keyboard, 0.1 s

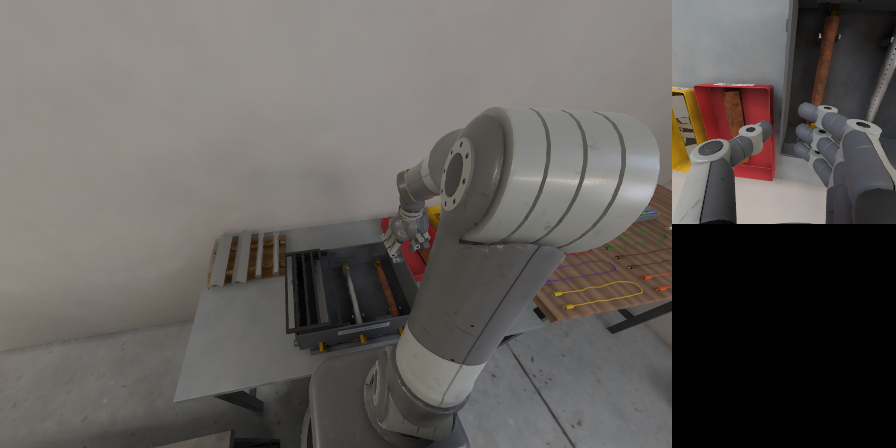R 236 611 472, 13 99 3, -97 13 -19, 31, tips 0 -28 175, 30 27 177, 0 27 177, -30 27 177. Base. Camera 788, 0 72 70, 100 0 0

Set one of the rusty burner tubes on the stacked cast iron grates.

> a15 f3 s16 l1 x15 thumb 0 -3 1 index 0 1 0 middle 0 1 0 ring 0 1 0
